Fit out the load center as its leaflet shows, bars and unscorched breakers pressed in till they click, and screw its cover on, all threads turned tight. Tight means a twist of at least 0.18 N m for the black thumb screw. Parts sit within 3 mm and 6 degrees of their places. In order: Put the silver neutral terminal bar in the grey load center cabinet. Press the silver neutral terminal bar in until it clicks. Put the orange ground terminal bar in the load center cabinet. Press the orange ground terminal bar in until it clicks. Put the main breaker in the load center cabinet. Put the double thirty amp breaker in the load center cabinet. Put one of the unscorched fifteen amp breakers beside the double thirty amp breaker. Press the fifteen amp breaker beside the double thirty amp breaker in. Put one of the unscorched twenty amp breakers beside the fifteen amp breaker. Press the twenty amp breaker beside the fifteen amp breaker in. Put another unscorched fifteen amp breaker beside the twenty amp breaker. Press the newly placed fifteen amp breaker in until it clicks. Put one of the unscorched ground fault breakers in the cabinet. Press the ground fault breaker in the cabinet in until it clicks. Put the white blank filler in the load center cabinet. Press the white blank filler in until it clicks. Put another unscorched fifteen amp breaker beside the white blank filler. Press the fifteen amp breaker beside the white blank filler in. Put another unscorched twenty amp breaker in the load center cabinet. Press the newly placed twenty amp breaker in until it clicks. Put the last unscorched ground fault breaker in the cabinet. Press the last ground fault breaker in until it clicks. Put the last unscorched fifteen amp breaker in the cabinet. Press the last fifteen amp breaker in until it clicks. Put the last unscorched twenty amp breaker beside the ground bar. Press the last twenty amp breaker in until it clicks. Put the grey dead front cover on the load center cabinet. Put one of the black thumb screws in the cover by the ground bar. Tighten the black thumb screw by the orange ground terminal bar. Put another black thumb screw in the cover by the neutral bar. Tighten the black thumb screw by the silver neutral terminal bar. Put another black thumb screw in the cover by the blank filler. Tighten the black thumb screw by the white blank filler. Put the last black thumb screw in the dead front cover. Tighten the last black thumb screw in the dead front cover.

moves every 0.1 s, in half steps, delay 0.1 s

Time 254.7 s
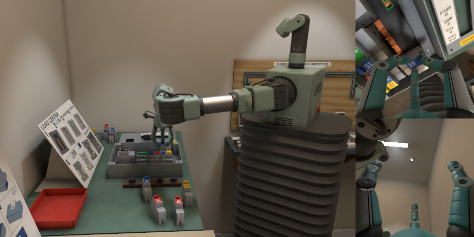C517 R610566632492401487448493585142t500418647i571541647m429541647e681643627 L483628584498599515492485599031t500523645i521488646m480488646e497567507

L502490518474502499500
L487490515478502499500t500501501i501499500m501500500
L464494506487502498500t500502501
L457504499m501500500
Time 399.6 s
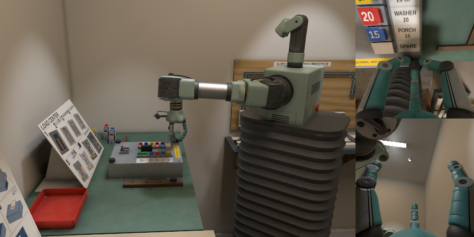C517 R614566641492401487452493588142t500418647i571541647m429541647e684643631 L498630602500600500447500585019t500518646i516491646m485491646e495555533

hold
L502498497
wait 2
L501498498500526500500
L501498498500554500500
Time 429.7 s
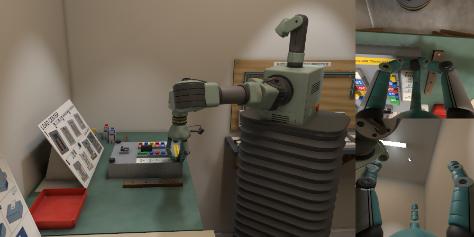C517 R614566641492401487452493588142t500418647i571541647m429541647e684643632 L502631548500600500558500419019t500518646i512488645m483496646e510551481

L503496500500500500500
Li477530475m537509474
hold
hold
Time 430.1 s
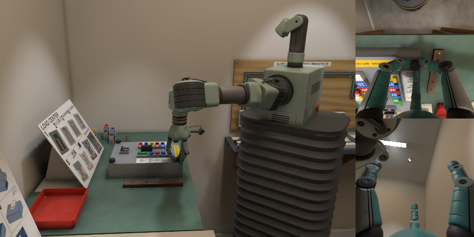C517 R614566640492401487452493588142t500418647i571541647m429541647e684643632 L502631548500600500557500418018t500517645i512489645m483495646e510550481

Lt499473484i477531475m538508475
Lt499474485i477529475m536509475
Lt500487494i487515490m518506491
Lt500501500i499500500m500501500
Lt500502500i501499500m499499500
L503498500t500502500i503499500m499498500
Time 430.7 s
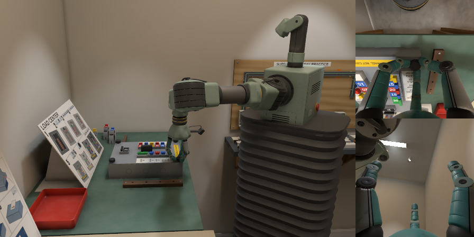C517 R614566640492401487452493588142t500418647i571541647m429541647e684643632 L502631548500600500557500418022t500519646i513487645m481496646e510550481

Lt500503500i503499500m498498500
Lt500505500i506499500m496495500
Li506500501m497494500
Li505501501
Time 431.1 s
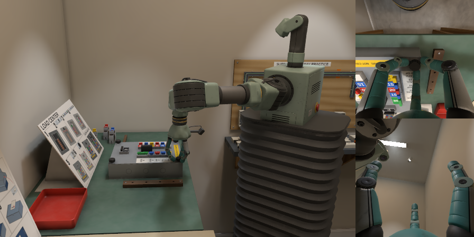C517 R614566640492401487452493588142t500418647i571541647m429541647e684643632 L502631548500600500556500417030t500524646i517486645m478492646e510550481

Li504501501
Lm500498500
L503488500
L503472500t500502500i502499500m499499500
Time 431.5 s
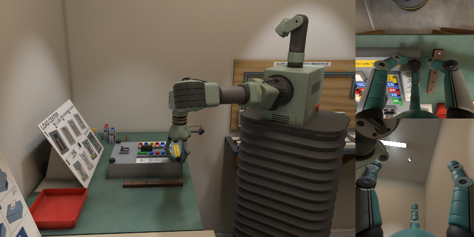C517 R614566640492401487452493588142t500418647i571541647m429541647e684643632 L503631548500600500556500417035t500525646i522487646m477488646e510550481

L502446501500494500500t500510500i509495500m492495500
L503418502500486500500t500517500i515492500m486491500
L505392513500466500500i513493500
L508374530500442500500t500508500
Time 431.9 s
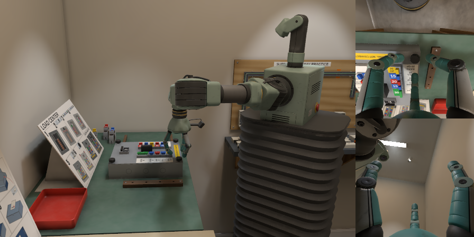C517 R614565640492401487452492588142t500418647i571541647m429541647e684643632 L503619548500600500563500422063t500540646i534480647m466480646e511547480

L511372557500424500500
L514382584500416500500
L517402600500420500500e466428601
L518426606498428499500
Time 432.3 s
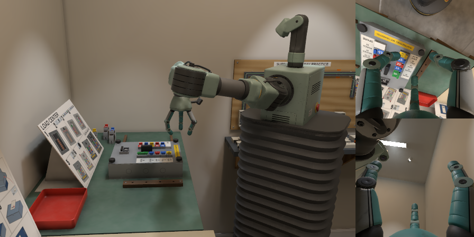C517 R614565640492401487452493588142t500418647i571541647m429541647e684643632 L504599560500600500590500457069t500543646i537479647m463478646e507537490

L518446593500446500500
L515464569500468500500
L512476542
L506488519500494500500
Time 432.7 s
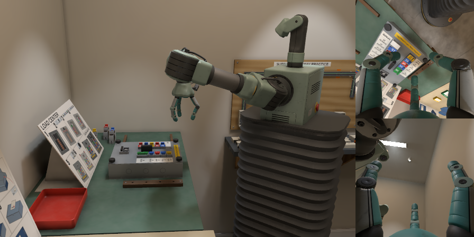C517 R614566641492401487452493588142t500418647i571541647m429541647e684643632 L506592573500600499598500480070t500543646i537479647m463478646e504530504

L503494507
hold
hold
hold
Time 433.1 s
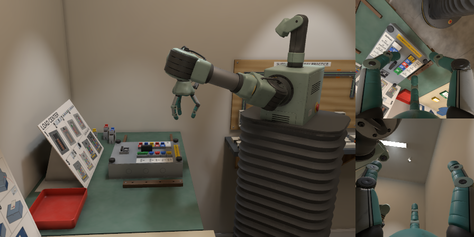C517 R614565640492401487452493588142t500418647i571541647m429541647e685643632 L506592574500600499598500482070t500543646i537479647m463478646e504529505

hold
hold
hold
hold
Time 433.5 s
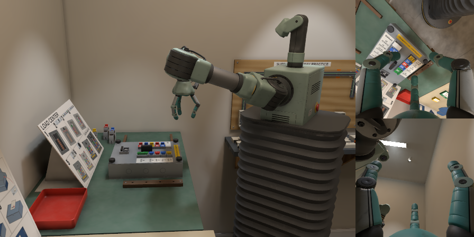C517 R614566641492401487452493588142t500418647i571541647m429541647e685643632 L506592574500600499598500482070t500543646i537479647m463478646e504529505

hold
hold
hold
hold
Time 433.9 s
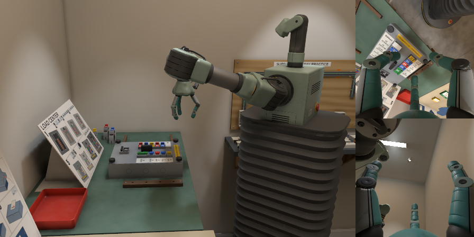C517 R614566640492401487452493588142t500418647i571541647m429541647e685643632 L506592574500600499598500482070t500543646i537479647m463478646e504529505

done
